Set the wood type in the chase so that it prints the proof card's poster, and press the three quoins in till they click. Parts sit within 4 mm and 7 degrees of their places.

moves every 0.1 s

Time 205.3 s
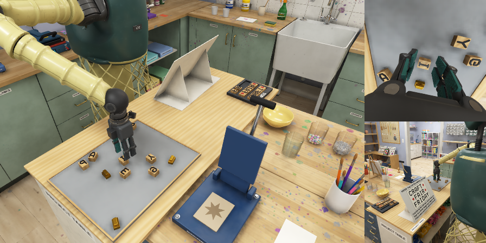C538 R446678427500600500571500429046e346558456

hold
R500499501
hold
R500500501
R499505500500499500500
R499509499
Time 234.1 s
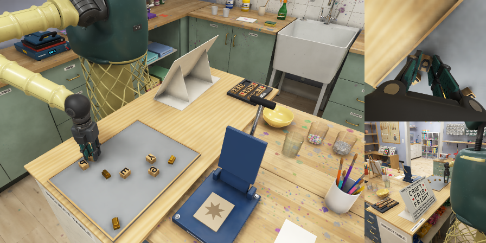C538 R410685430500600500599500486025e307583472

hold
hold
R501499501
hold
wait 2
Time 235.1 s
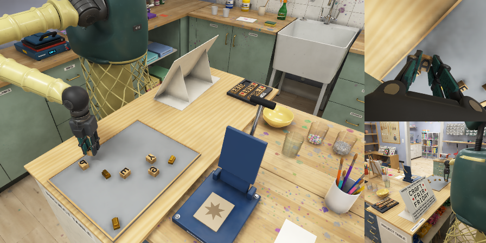C538 R411676431500600500599499486025e303587474

R508480505500502500500
R513485508500504501500
R520491512500506501500
R525497516500507500500
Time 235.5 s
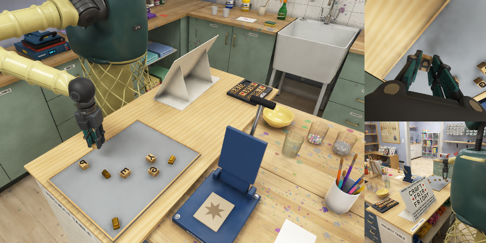C538 R416671433500600500598500480025e307580471

R531499521500509500500
R536498524500511500500
R542498527500513499500
R546499530501515499500
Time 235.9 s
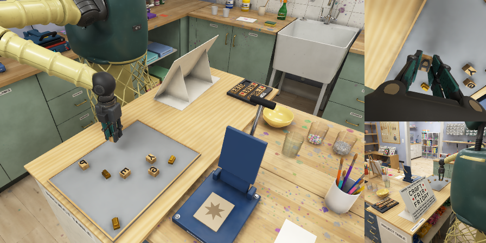C538 R434671445499600499592500462025e325563464

R551499535501516499500
R556499538500517499500
R559499539500519499500
R561499541500520499500
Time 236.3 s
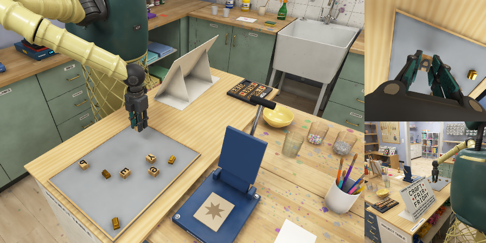C538 R456671459499600500581501441025e355549457

R562499543500519499500
R562499545500519499500e573489500
R562499545500520499500e572492504
R561499545500520499500
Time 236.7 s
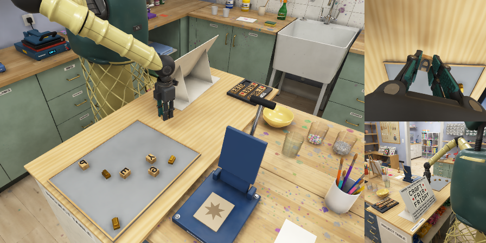C538 R483671478499600499560500420025e389543456

R560499545500520499500
R560499546500520499500
R560499547500520498500
R559499548500520498500
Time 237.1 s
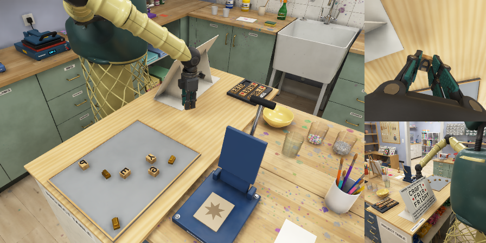C538 R513671501499600499530500405025e421540464

R558499548500520499500
R559499548500520499500
R559499549500519499500
R557499550500519499500
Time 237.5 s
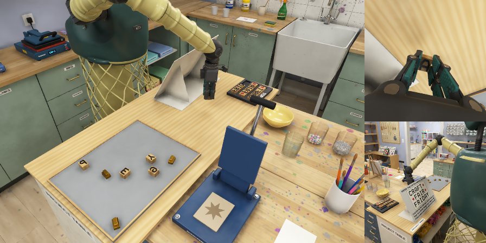C538 R535671519499600500504500400025e449541478

R556498550500520499500
R556499551500520499500
R556499551500520498500
R556499552499520498500e547508550
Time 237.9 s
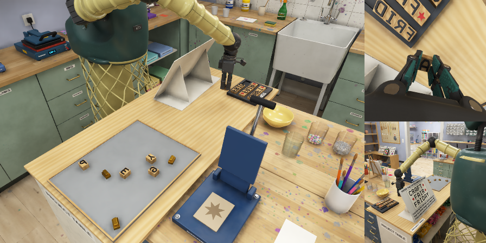C538 R563671545499600500470500404025e472545496

R555499553499520499500e545510553
R554499553500519499500e541513553
R549500548500517499500e535516549
R542502541500515498500
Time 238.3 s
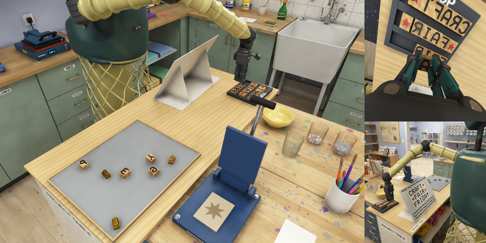C538 R583671564498600500448499415025e491551519

R532506531500512498500
R524509522500509499500
R516509514499506499500
R510509508499504499500
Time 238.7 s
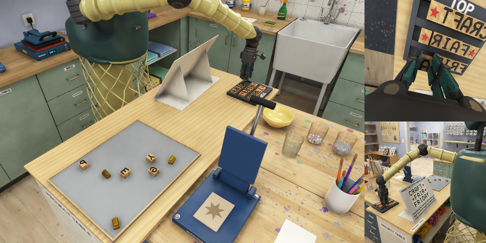C538 R594675576499600500436499423025e499559531

R505508504500502499500
R502507501
R500509500
R500510500
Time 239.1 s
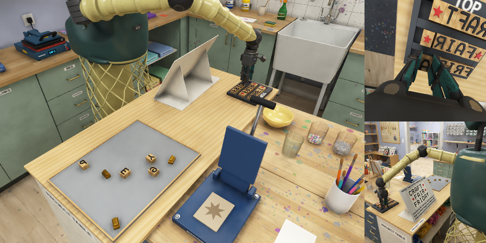C538 R595679577500600500435500424025e500562532

R500507500
R500503500
hold
hold
hold
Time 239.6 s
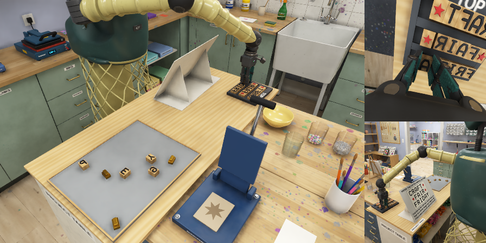C538 R595681577500600500435500424025e500563532

R500500498497500496500
R499500496494500493500e498486502
R498500498493500492500e499489502
R498502501494500493500
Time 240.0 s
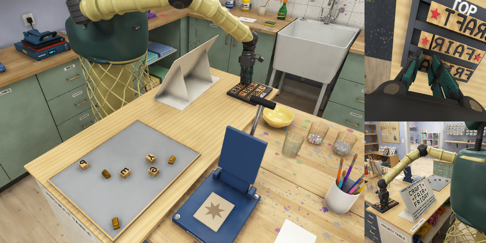C538 R595681576508599493435500424025e500559533

R499503501496499496500e499498500
R500502501
R498502501e498508491
R497501502501500500500e498508490
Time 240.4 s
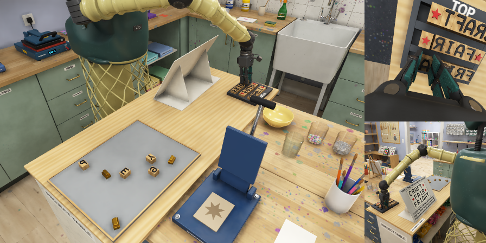C538 R595682576512599489436500424025e500560532

R498502501503500503500e499513490
R501502500505500507500
R502504499506500507500
R502505499505500506500
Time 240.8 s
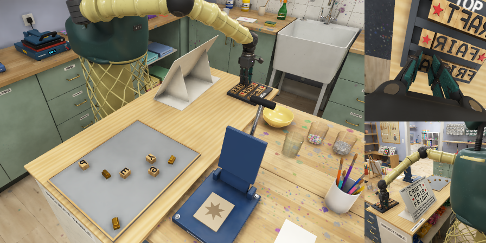C538 R595683576505600495435500424025e499567528

R501503498504500504500
R501502499502500502500
R501502500
R501503500
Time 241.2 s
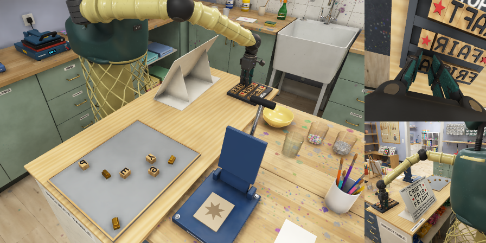C538 R595685576500600500435500424025e500571528

hold
hold
R500500499500500500514
R500500499500500500505
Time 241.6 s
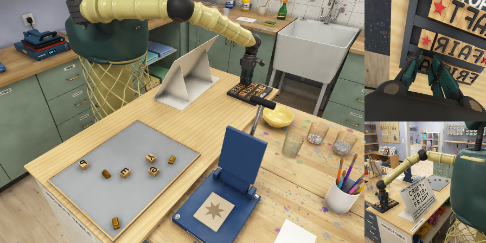C538 R595685576500600500435500424029e500572527

R500499500
R500497500
R500489500
R499481500
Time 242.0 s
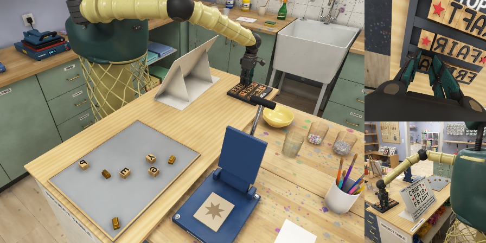C538 R595683575500600500435500424030e499570527

R499477499
R498476498500499500516
R493482492500497500500
R487489484500495500500
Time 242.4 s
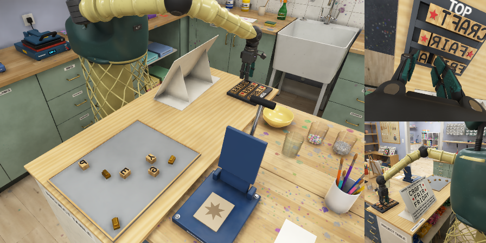C538 R594673574500600500437500422046e497563524

R478495473500491501500
R470498463500488501500
R464499455501486500500
R460500451501484500500e467486455
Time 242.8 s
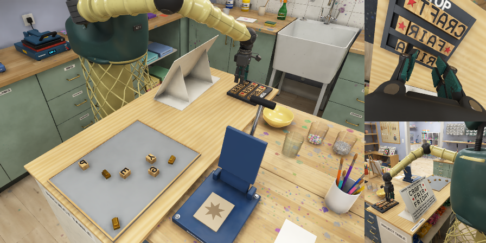C538 R581672559501600500451500413046e487558508

R458500450500483501500e465488457
R459499451500484501500
R459500451500484501500
R459501450500484501500
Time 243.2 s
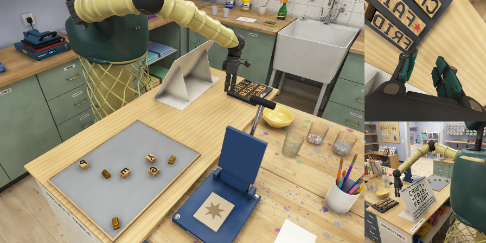C538 R563672537501600500475500403046e470554489

R459500450500484501500
R459499451500484501500
R459500451500484501500
R459500451500484501500
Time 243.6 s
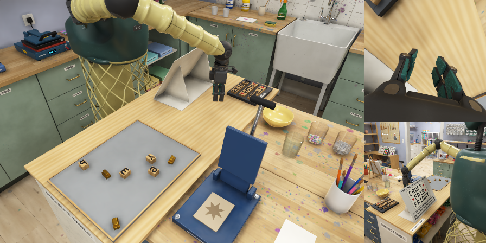C538 R544672515501600500499500400046e450552473

R460500450500484501500
R460500450500484501500
R459500451500484501500
R459499451500484500500
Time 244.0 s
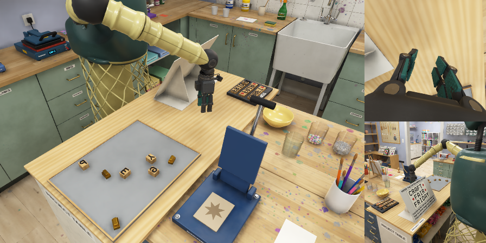C538 R526672493500600500524500403046e427553462

R460499451500484500500
R460500451500484501500
R460500451500484501500
R460500451499484501500
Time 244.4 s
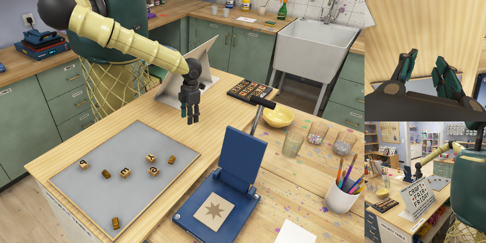C538 R510672474500600501545500411046e404555454

R460500451499484500500
R460500451500484500500
R459501451500486501500
R460503453499488501500
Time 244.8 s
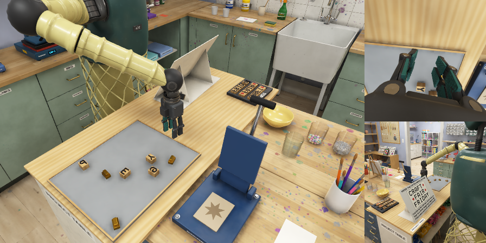C538 R489672449500600501567500426046e383558452

R466506458499490500500
R472508465500493500500
R478508474500495501500
R484507481
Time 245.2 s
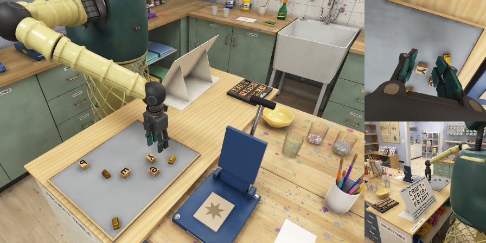C538 R476676433500600501575500434046e371562451

R490506488499499500500
R494504493
R497502497
hold
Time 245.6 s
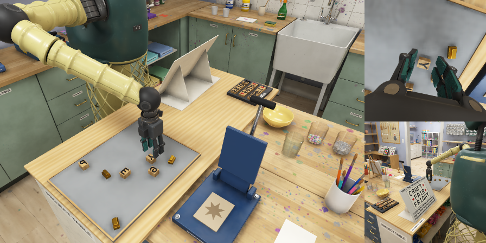C538 R472678429500600500576500435046e368564451

hold
hold
R499505499
R498510498
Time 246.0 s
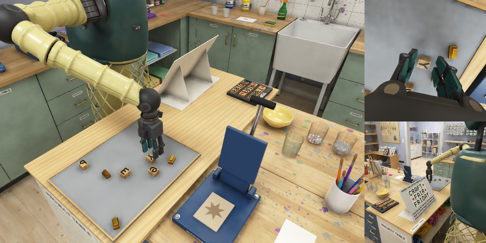C538 R472679429500600500576500435046e368564451

R498513499
R500513500
R501510501
R501505501500500500478
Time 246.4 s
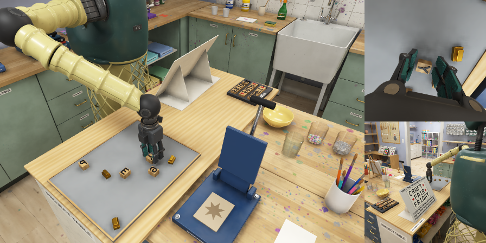C538 R472685429500600500576500435046e370566451

R500502501
hold
hold
R500498501
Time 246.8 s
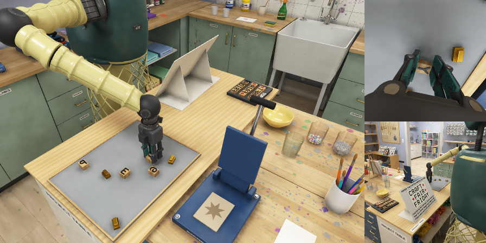C538 R472685429500600500576500435032e370567450

R500489501
R500479500
R501474502
R503475504
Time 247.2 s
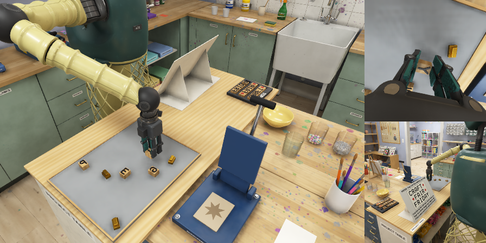C538 R472676429500600500576500435032e368564451

R508479510
R515484517e508495500
R524491529
R532497540
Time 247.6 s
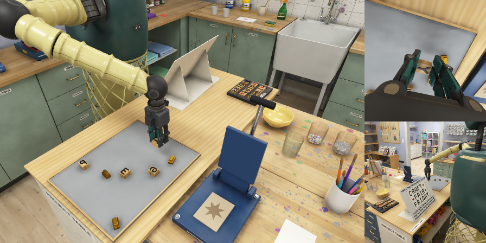C538 R480671439500600500576500435032e371560451

R539499547
R542499552500500500500
R543499553
R543499554
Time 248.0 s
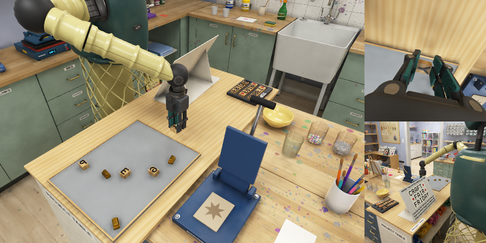C538 R499670461499600500576500435032e391556452

R543500554
R543500553
R543500553
R544499553e551500515
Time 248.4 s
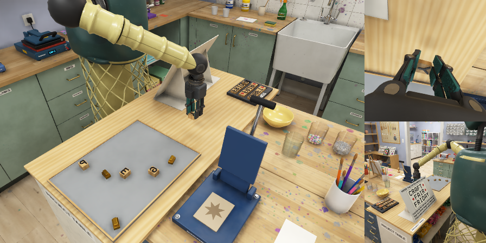C538 R518670484499600500576500435032e414554457

R543499553e551503517
R543500553
R543500553
R543500554
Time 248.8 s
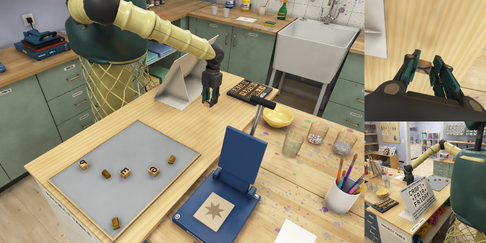C538 R538671508499600500576501435032e438555466

R543500553
R544499553
R543500553
R543500553
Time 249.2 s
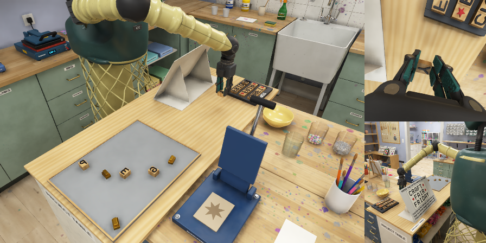C538 R555671528499600500576501435032e460557480

R543499552
R543499553
R543500553
R544500553
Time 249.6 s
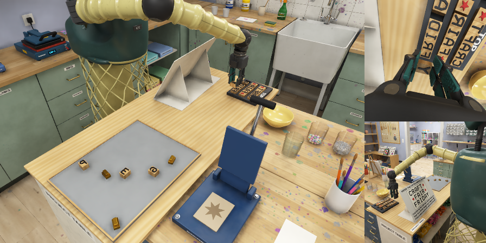C538 R577670555499600500576501435032e480562498

R544501553
R542503551
R538507545
R532511538
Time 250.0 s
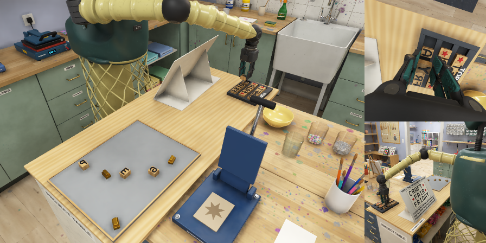C538 R594673576499600501576501435032e495570519

R524511528
R517509520
R511508512
R507508507
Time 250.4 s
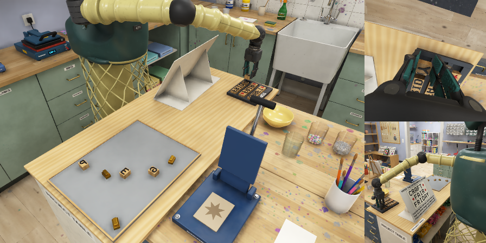C538 R601677584499600500576501435032e502577531

R504509502
R501510501
R500507500
R500503500
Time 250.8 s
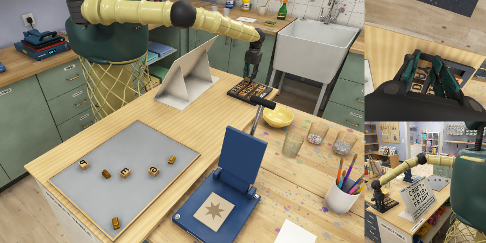C538 R602681585500600501576501435032e502580532

R500501500
hold
hold
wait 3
R499500499
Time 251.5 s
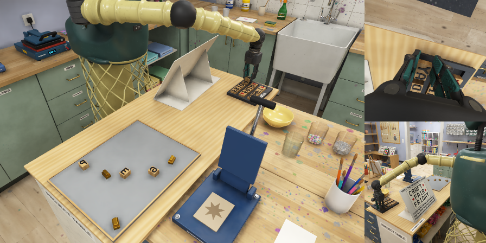C538 R602681585500600500576500435032e503580532

hold
hold
hold
R499501500499499500500
R498501498
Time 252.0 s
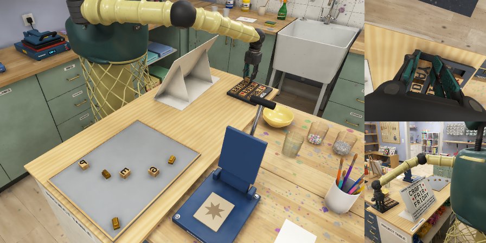C538 R602681585500600500576500435032e502580532

R497501496
R496500494
R498500497
R501499501500500499500
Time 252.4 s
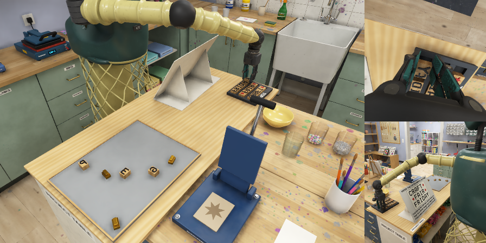C538 R601681583500600500576500435032e502580530

R501500503497500496500e500487504
R500500502493500492500
R498501501494500493500
R498503501496500495500
